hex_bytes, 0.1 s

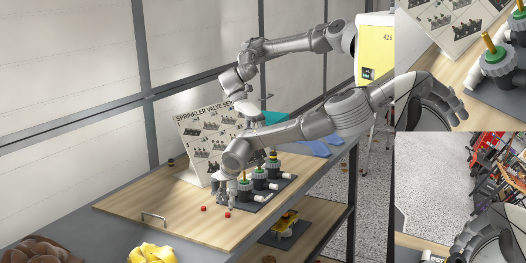R 173 531 1538, 0 100 0, 56 0 -83, 19, tips 15 31 134, 26 67 136, 7 66 136, -11 46 60. L 49 677 1337, 0 100 0, 44 0 -90, 33, tips 15 -26 134, 25 -75 135, 7 -76 136, -11 -43 71. Base. Camera 741, -2 30 95, 100 7 0

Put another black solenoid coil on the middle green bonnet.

7F18698787FE7FF7CEF55800800800800800800800800800800800800800800800800800800ADC800800800800800800800800800800800800800800800
